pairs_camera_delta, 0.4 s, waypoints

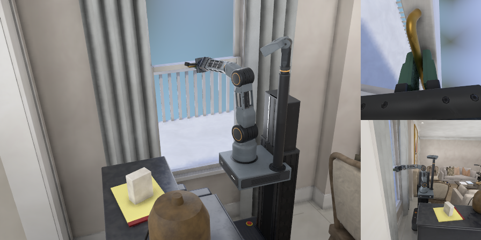R 116 -368 2157, -24 -11 97, -13 -98 -15, 10. Camera 891, -5 -92 -40

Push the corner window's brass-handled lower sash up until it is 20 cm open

position x=-1 y=-13 z=-6 rotation rx=+0.2 ry=+0.0 rz=-0.5 grip=-10
